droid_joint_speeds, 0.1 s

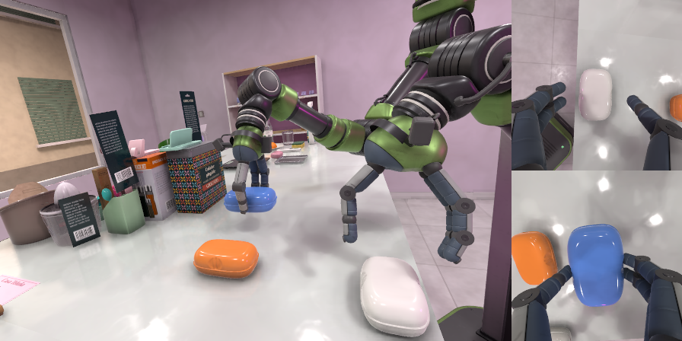R joints 1 43 80 25 -90 139, 740 -198 81, 6 -6 -100, -71 -70 0, 66, tips 0 -41 145, 12 42 147, -12 42 147. L joints -16 26 108 6 -83 141, 668 90 91, 37 22 -90, 66 -74 9, 88, tips 0 53 146, 12 -52 146, -12 -52 146. Torso joints 559. Camera 923 284 264, -37 -90 -23, -90 41 -12

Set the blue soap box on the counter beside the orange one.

[-0.08, 0.14, -0.46, -0.04, 0.32, -0.07, 0.59, 0.000, 0.000, 0.000, 0.000, 0.000, 0.000, 0.000, 0.000, 0.000, -0.03, -0.14, -0.20, -0.07, 0.42, 0.06, 0.30, 0.000, 0.000, 0.000, 0.000, 0.000, 0.000, 0.000, 0.000, 0.000, 0.000]
